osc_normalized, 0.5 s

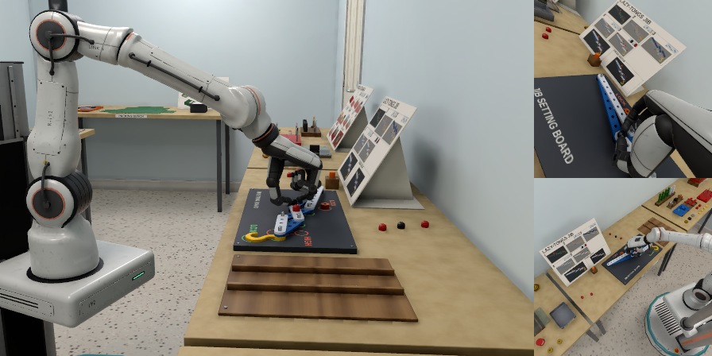R 531 288 22, 4 4 -100, 68 73 6, 5, tips 25 47 154, 26 83 156, 9 64 89, -14 61 79, -31 60 72. Base. Camera 937 -797 372, -40 89 -24, 91 41 1

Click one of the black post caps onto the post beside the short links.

[0.000, 0.000, 0.000, 0.000, 0.000, 0.000, 0.82, 0.000, -0.023, 0.011, -0.007, 0.051, 0.005, 0.000, -0.007, 0.065, 0.002, -0.021, 0.057, 0.003, -0.023, 0.043, 0.000, 0.000, 0.000]
